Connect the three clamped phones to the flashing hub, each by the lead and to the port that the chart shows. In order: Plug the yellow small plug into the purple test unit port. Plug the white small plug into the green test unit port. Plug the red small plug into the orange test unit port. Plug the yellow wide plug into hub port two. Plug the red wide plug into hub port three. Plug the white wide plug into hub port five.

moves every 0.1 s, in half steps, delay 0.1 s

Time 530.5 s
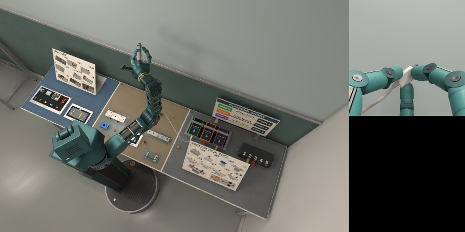C566 R448744450494483598587451496014t500485652i513508651m485509651e456810383

Rt499514493m514484490 B524500500
Rt499514493m514484490 B531500500
Rt499514493m514484490 B538500500
Rt499514493m514484490 B543500500
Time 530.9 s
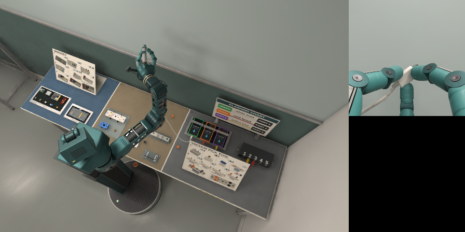C566 R456744446494483598587451496014t500485652i513508651m485509651e465810379

Rt499514493m514484490 B549500501
Rt499514492m514484490 B554500501
Rt499514492m514484490 B558500500
Rt499514493m513484490 B562500500
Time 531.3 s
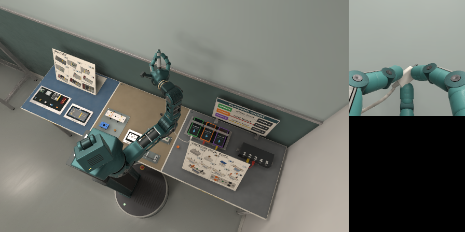C566 R475744438494483598587451496014t500485652i513508651m485509651e483810371

Rt499514493m514484490 B566500500
Rt499514493m514484490 B569500500
Rt499514493m514484490 B571500500
Rt499514493m514484490 B573500500
